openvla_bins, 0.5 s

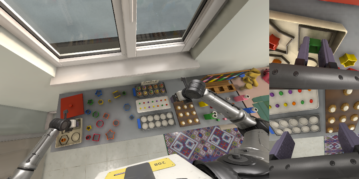R 301 61 623, 0 36 93, 98 -19 7, 94. L -484 288 757, 0 37 93, 98 -17 7, 22. Head -12 69. Camera 839, 0 -36 -93

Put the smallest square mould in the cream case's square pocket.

128 128 128 128 128 128 255 128 129 131 128 128 126 100 128 128
